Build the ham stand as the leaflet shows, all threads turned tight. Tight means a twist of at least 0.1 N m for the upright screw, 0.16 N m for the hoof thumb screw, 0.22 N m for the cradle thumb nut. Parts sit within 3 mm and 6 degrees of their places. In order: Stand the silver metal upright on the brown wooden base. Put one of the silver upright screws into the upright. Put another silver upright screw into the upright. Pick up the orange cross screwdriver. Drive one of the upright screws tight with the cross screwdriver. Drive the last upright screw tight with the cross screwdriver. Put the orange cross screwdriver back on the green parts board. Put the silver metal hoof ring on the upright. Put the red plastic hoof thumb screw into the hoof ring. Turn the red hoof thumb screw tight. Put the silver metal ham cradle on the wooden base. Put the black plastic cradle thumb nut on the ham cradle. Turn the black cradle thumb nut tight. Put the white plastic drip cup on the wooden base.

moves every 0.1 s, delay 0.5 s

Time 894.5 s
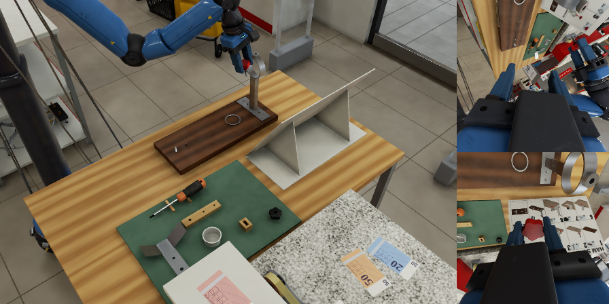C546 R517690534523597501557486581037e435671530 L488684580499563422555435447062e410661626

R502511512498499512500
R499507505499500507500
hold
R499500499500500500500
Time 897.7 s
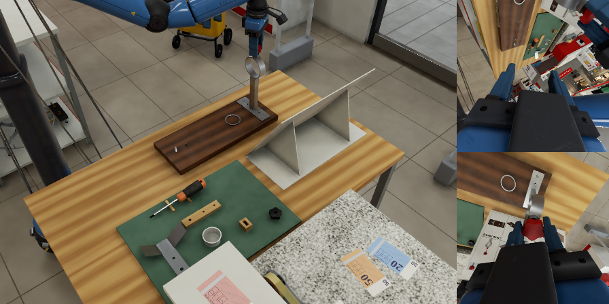C546 R525698557500600499541501591037e448654541 L488684580499563422555435447062e410661626

R500498500500554500500
R500498500500554500500
R499498500500554500500
R499498500500554500500
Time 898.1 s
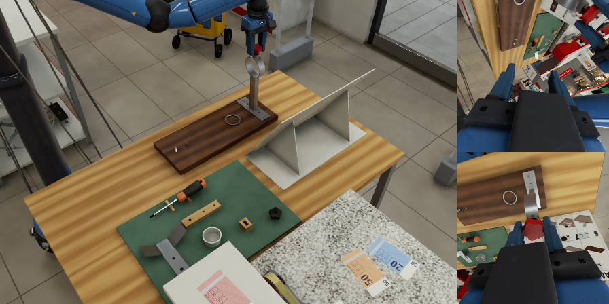C546 R525697557500600499592500540037e448654541 L488684580499563422555435447062e410661626

R499498500500553500500
R499499500500554500500
R499499500500554500500
R499498500501554500500
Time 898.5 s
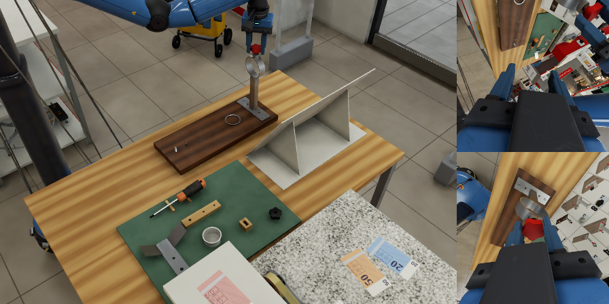C546 R525697557499600500591501458037e448654540 L488684580499563422555435447062e410661626

R500498500501553500500
R500499500500553501500
R500499500500554500500
R499499500500554499500
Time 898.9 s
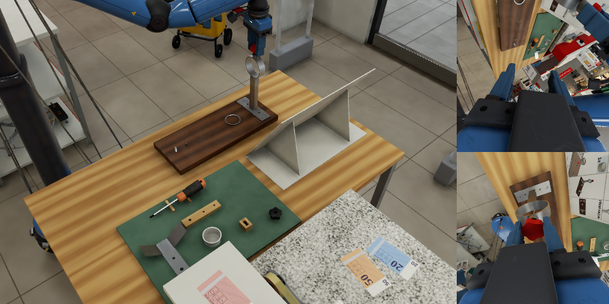C546 R525697557499600500531500405037e448654540 L488684580499563422555435447062e410661626

R499499500500554500500
R500499500501554500500
R500499500501554500500
R499499501500554500500
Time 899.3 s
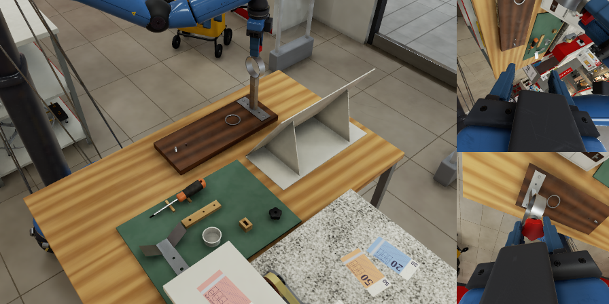C546 R525697557499600501451501413037e448654540 L488684580499563422555435447062e410661626

R499498501500554499500
R500498500500554499500
R500498500500554500500
R500498500500554500500
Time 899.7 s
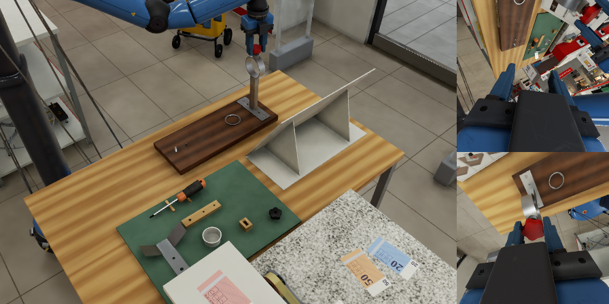C546 R525697557500600501402500478037e448655540 L488684580499563422555435447062e410661626

R500498500500550499500
R500498500500530499500
R500498500500510499500
R500498500500502499500
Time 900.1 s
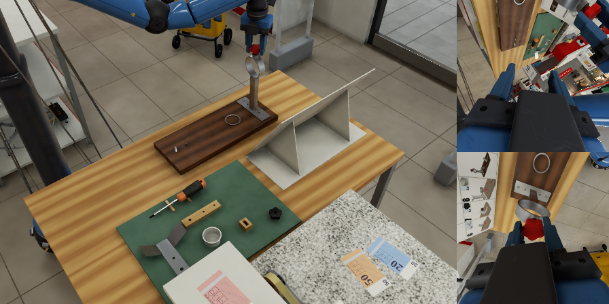C546 R525698557500600500418500558037e448655540 L488684580499563422555435447062e410661626

hold
R500499500500500499514
R500499500500500499511
hold
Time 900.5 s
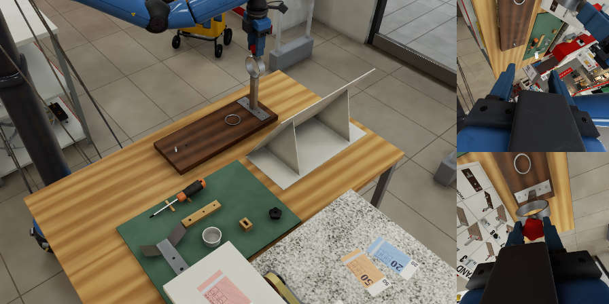C546 R525698557501600500454500589037e448655540 L488684580499563422555435447062e410661626

hold
R499500500500496500500
R499500500500476500500
R499500500500454500500
R500500500500445500500
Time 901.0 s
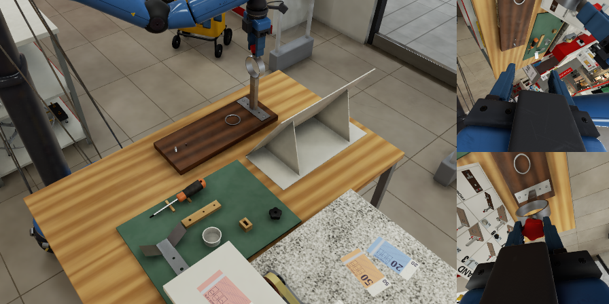C546 R525697557501600500455501589050e448655540 L488684580499563422555435447062e410661626

R500499500500444500500
R499499500500444500500
R499500500500444500500
R500500500500444500500
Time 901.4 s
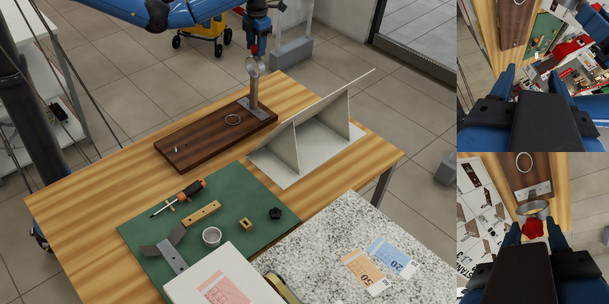C546 R525697557501600500433501574048e448655540 L488684580499563422555435447062e410661626

R500499500500444500500
R500499500500444500500
R500500499500444500500
R499500499500444500500
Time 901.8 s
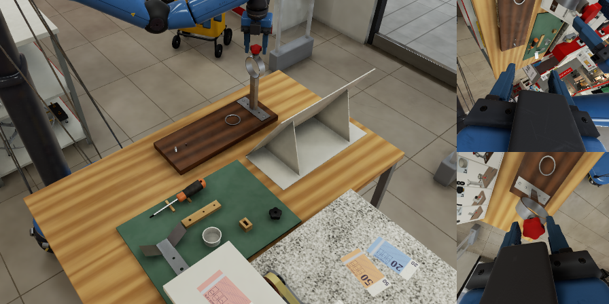C546 R525697557501600501400501497048e448655540 L488684580499563422555435447062e410661626

R499499500500444500500
R500499501500444499500
R500500500500444499500
R499500500500444500500
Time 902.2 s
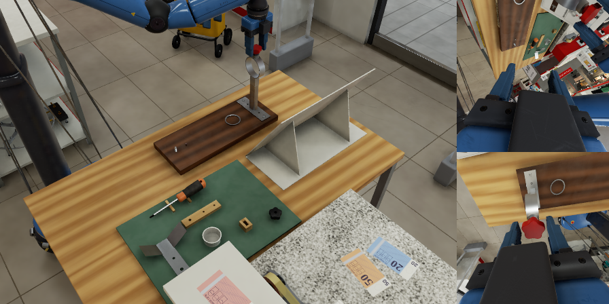C546 R525697557500600501438501422048e448654540 L488684580499563422555435447062e410661626

R499500500500444500500
R500499500500444500500
R500500500499443500500
R499500500500444499500
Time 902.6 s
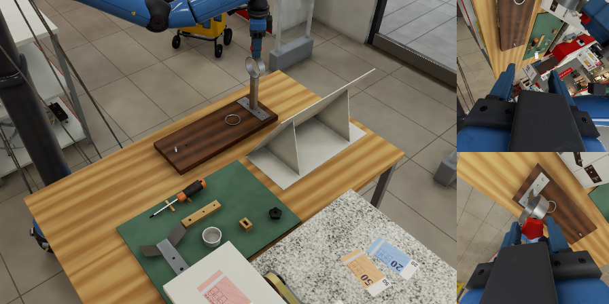C546 R525697557500600501520501402048e448654540 L488684580499563422555435447062e410661626

R499500500500444500500
R500499500500444500500
R500499500500444499500
R499500500500444499500
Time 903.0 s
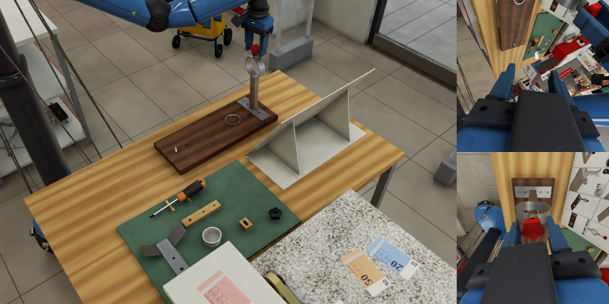C546 R525697557499600500587501452048e449653540 L488684580499563422555435447062e410661626

R499500500500444500460
R500499500500444500460
R500499500500448500460
R500499500500468499500
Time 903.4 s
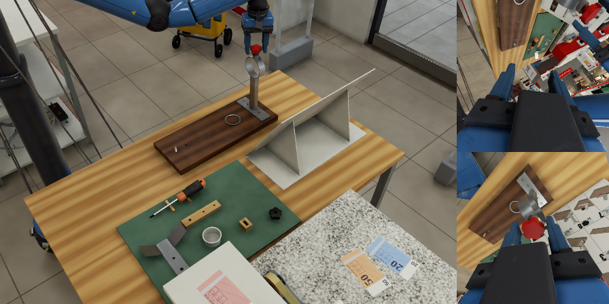C546 R525697557500600500593501536048e448654540 L488684580499563422555435447062e410661626

R500499500500489499500
R500500500500498500462
hold
hold
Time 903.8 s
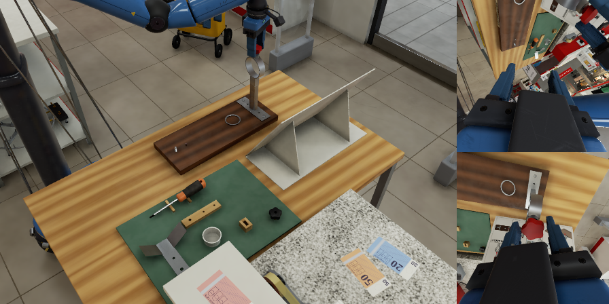C546 R525697557500600500534500594048e448654540 L488684580499563422555435447062e410661626

hold
hold
hold
hold
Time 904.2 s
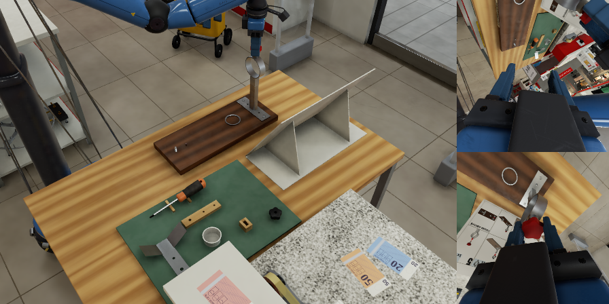C546 R525697557501600500515500599037e448655540 L488684580499563422555435447062e410661626

R499500500
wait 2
R499500500500524500500
R499500500500548501500
R499500500500556501500
R499500500500556501500
R499500500500556501500
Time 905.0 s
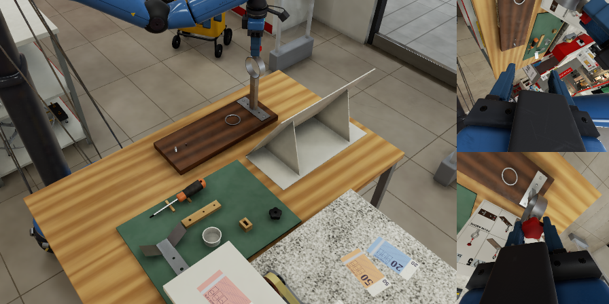C546 R525697557501600500515500599037e448655540 L488684580499563422555435447062e410661626

R499500500500556501500
R499500500500557501500
R499500500500556501500
R499500500501556501500
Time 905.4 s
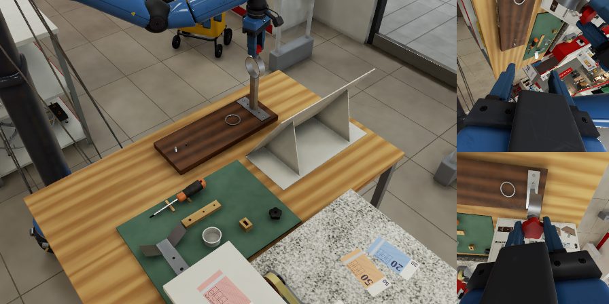C546 R525697557500600499575500566037e448655541 L488684580499563422555435447062e410661626

R499500500501557501500
R499500500501557501500
R499500500501556500500
R499500500501556500500
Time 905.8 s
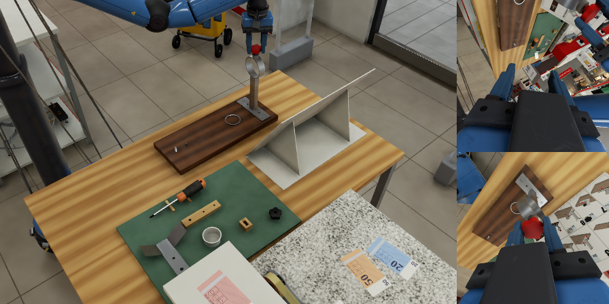C546 R525697557500600499599500486037e448654541 L488684580499563422555435447062e410661626

R499500500501556501500
R500500501501556501500
R500500501500556500500
R500500500500556500500
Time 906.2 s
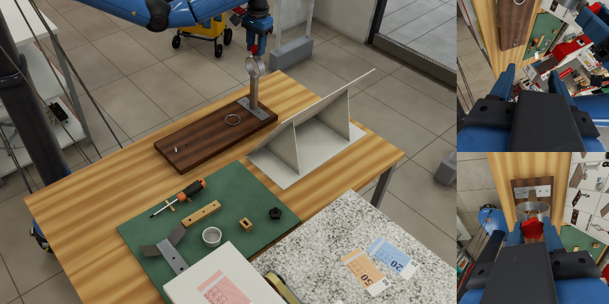C546 R525697557499600500552501415037e448654540 L488684580499563422555435447062e410661626

R500500500501556500500
R500500500501556500500
R500500500500557500500
R500500500500557500500
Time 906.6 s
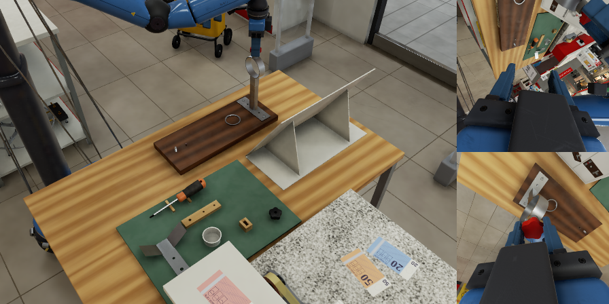C546 R525697557499600501469501405037e448654540 L488684580499563422555435447062e410661626

R500500500500556499500
R499500500500556499500
R500500500500556500500
R500500500500556500500
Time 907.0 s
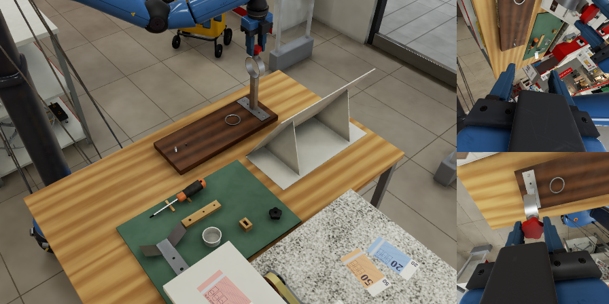C546 R525697557500600501407500462037e448655540 L488684580499563422555435447062e410661626

R500500500500552500500
R500500500500532500500
R500500500500511500500
hold
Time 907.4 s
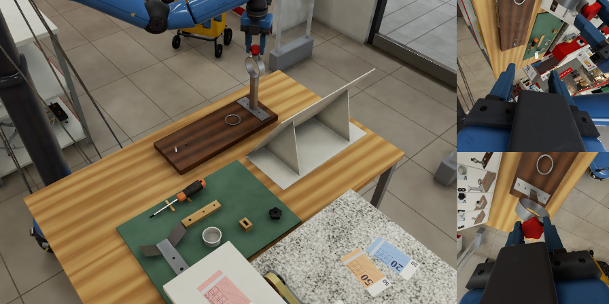C546 R525697557501600501412501547037e448655540 L488684580499563422555435447062e410661626

hold
R499500499500500500514
R499500499500500500511
hold
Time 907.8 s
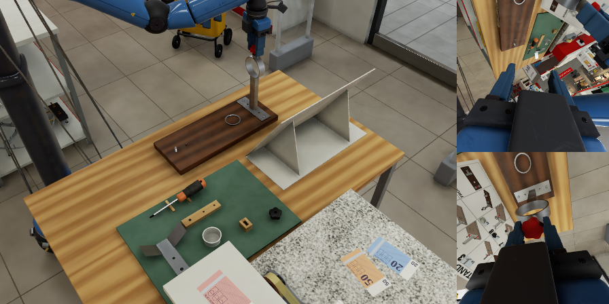C546 R525697557501600500454500589037e448655540 L488684580499563422555435447062e410661626

hold
hold
R500500500
R500500501500496500500
R500499501500476499500
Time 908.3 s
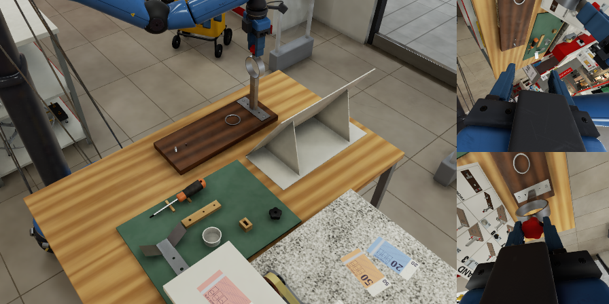C546 R525697557501600500455500589037e448655540 L488684580499563422555435447062e410661626

R500499500500454499500
R500500500499445500500
R500500500499444500500
R499499500500444500500
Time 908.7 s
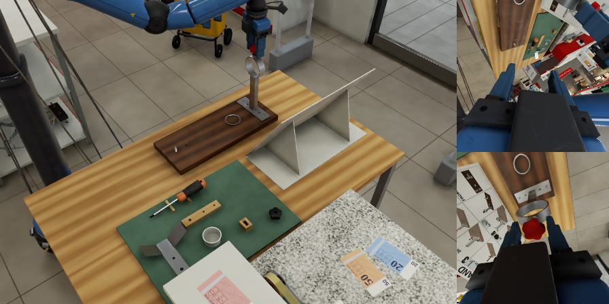C546 R525698557501600500454500589048e448655540 L488684580499563422555435447062e410661626

R499499499500444500500
R500500500500444500500
R500500500500444500500
R500499500500444500500
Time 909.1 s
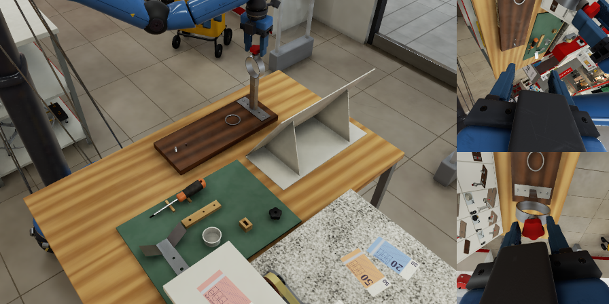C546 R525698557501600500408501539048e448655540 L488684580499563422555435447062e410661626

R499499500500444500500
R499499500500444500500
R500500500500444500500
R500500500500444500500
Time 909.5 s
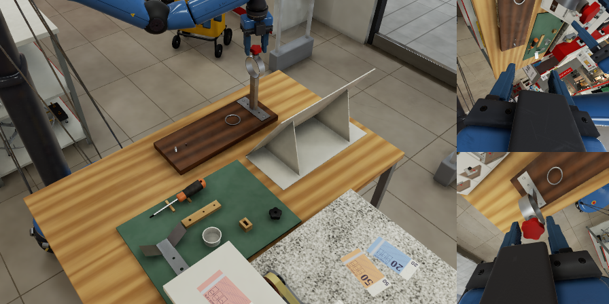C546 R525698557501600501411501455048e448655540 L488684580499563422555435447062e410661626

R500499500500444500500
R499499500500444500500
R499500500500443499500
R499500500500443499500
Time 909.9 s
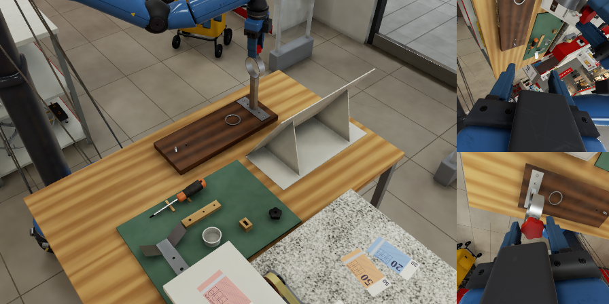C546 R525698557499600501476501403048e448654540 L488684580499563422555435447062e410661626

R500500500500444500500
R500499500500444500500
R500499500500444499500
R499500500500444499500
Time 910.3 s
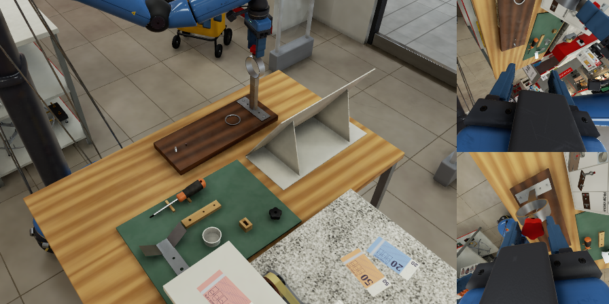C546 R525698557499600501559501419048e448654540 L488684580499563422555435447062e410661626

R499500500499444500500
R500500500499444500500
R500499500500444500460
R500499499500444500460
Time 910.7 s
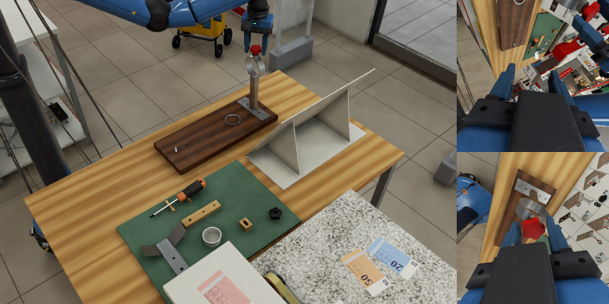C546 R525697557499600500600501494048e448654540 L488684580499563422555435447062e410661626

R500500499500448499460
R500500500500468499460
R499500500500490500490
R500500500500498500490
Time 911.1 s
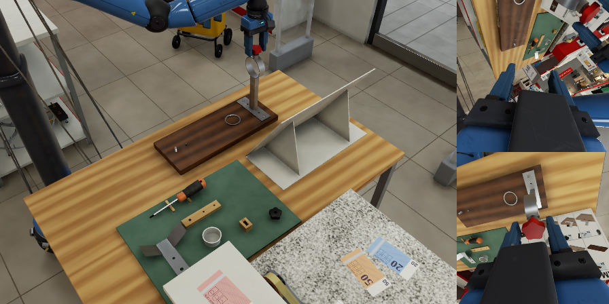C546 R525698557500600499569501572048e448654541 L488684580499563422555435447062e410661626

R500500500500500500490
hold
hold
hold
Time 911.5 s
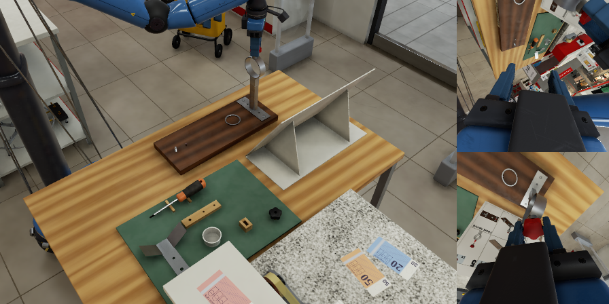C546 R525698557501600499516501599036e448655540 L488684580499563422555435447062e410661626

hold
R499500500500524500500
R499500500500548500500
R500500500501556500500
R500500500501556500500
R500500500500556500500
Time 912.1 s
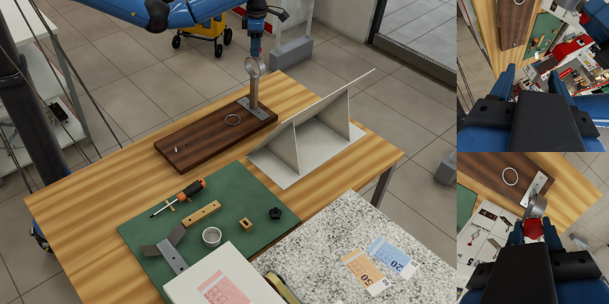C546 R525698557501600499515501599036e448655541 L488684580499563422555435447062e410661626

R500500500500556500500
R500500500500556500500
R500500500500557500500
R499500500500556500500
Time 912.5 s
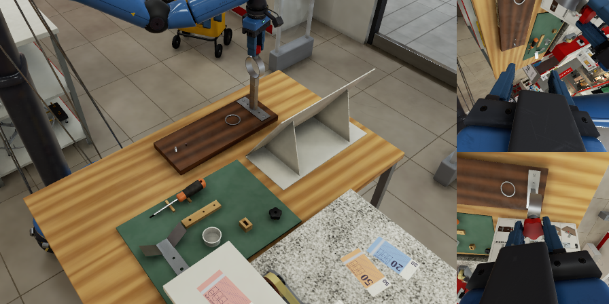C546 R525698557500600499575500566036e448655540 L488684580499563422555435447062e410661626

R499500500501556500500
R500500500501557500500
R500500500500556500500
R500500500500556500500
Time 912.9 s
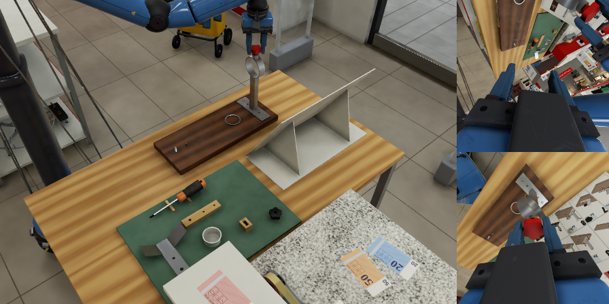C546 R525698557499600499599501486036e448654541 L488684580499563422555435447062e410661626

R499500500500556500500
R499500500500556500500
R500500500500556500500
R500500500500556500500
